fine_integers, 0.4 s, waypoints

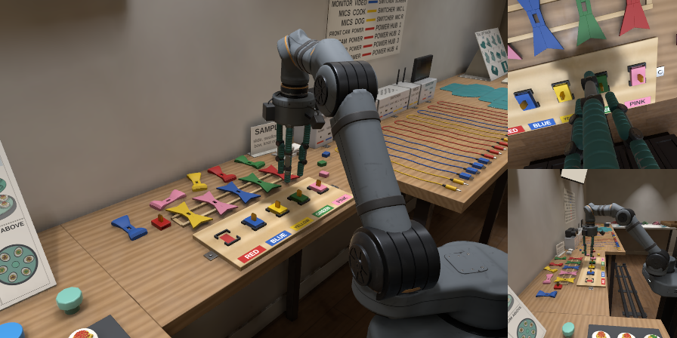R 534 -80 952, 2 0 -100, 52 -86 1, 41. Base. Camera -52 613 1383, 65 -63 -43, -69 -72 0
53420,-8005,95215,30190,8377,230,4117,0,0,0

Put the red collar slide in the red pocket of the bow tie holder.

60032,5493,94641,29989,8570,1410,1937,0,20,0
